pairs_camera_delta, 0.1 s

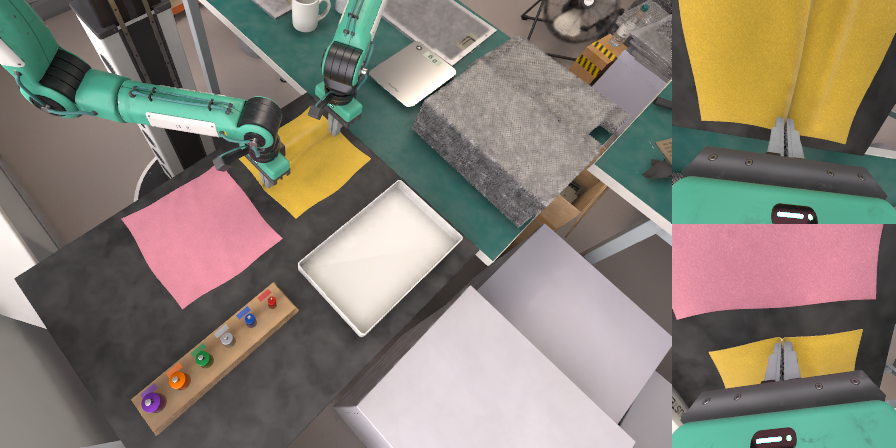R -158 -100 922, -9 42 90, -69 -68 25, 2. L -4 -238 1001, -9 42 90, -69 -68 25, 2. Base. Camera 819, 9 -42 -90

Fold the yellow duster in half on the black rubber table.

R: position x=-2 y=-10 z=-15 rotation rx=-0.3 ry=+0.2 rz=-0.1 grip=-2 | L: position x=+0 y=-10 z=-16 rotation rx=-0.7 ry=+0.5 rz=-0.3 grip=-2 | base forward=+0 left=+0 turn_left=+0.0
